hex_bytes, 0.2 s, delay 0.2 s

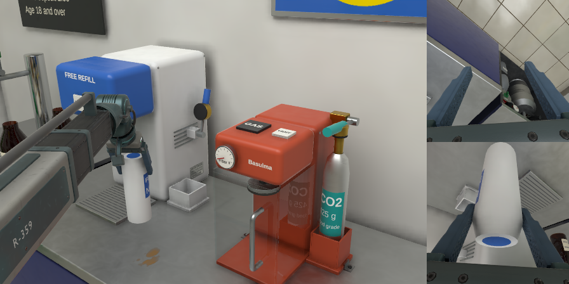R -219 495 1064, 5 87 50, -100 0 10, 67. L -706 527 1055, 0 100 0, -99 0 -11, 80. Camera 712, -1 37 93, 100 3 0

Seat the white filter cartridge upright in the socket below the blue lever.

73079387181280281648D800800800800800800000
